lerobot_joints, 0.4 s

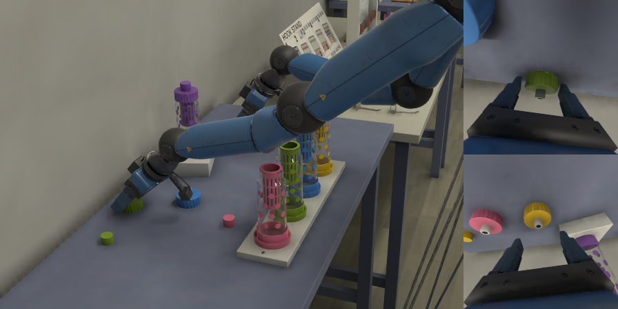R joints 3 17 86 7 -69 -12, 661 -224 75, 56 8 -82, -14 99 0, 75. L joints -6 42 30 0 -31 0, 787 143 21, 66 -7 -75, 10 99 0, 75. Torso joints 681. Base. Camera 2 1284 793, 37 -82 -44, -92 -39 -4
{"right_j1.pos": 3.4, "right_j2.pos": 16.5, "right_j3.pos": 85.7, "right_j4.pos": 7.2, "right_j5.pos": -68.6, "right_j6.pos": -12.2, "right_grip.pos": 79, "left_j1.pos": -5.9, "left_j2.pos": 42.4, "left_j3.pos": 29.6, "left_j4.pos": -0.1, "left_j5.pos": -30.6, "left_j6.pos": 0.2, "left_grip.pos": 79, "t1.pos": 681.0, "forward.pos": 0.0, "left.pos": 0.0, "turn_left.pos": 0.0}

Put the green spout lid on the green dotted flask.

{"right_j1.pos": 3.4, "right_j2.pos": 16.6, "right_j3.pos": 85.7, "right_j4.pos": 7.2, "right_j5.pos": -68.5, "right_j6.pos": -12.2, "right_grip.pos": 79, "left_j1.pos": -5.9, "left_j2.pos": 42.7, "left_j3.pos": 28.9, "left_j4.pos": -0.1, "left_j5.pos": -30.1, "left_j6.pos": 0.2, "left_grip.pos": 51, "t1.pos": 681.0, "forward.pos": 0.1, "left.pos": 0.1, "turn_left.pos": 0.0}
